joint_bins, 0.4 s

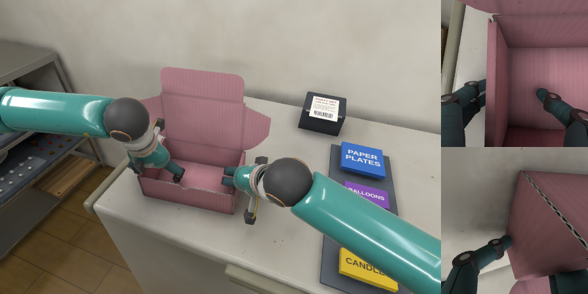R joints 82 63 -52 118 52 -61 -26, 575 -77 809, 53 42 -74, -30 91 30, 7, tips 0 -11 143, 12 14 146, -12 12 146. L joints 104 56 -69 113 -112 92 -9, 536 114 803, 32 8 -94, 4 -100 -7, 65, tips 0 41 145, 12 -41 147, -12 -41 146. Torso joints 347. Base. Camera 193 -158 1269, 70 24 -68, 32 -95 0

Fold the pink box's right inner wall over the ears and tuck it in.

108 135 134 137 99 159 126 1 128 124 131 128 134 131 128 134 131 128 128 128 128 128 128 128 144 128 128 129 128 128 128 128 128 128 128 128 128 128
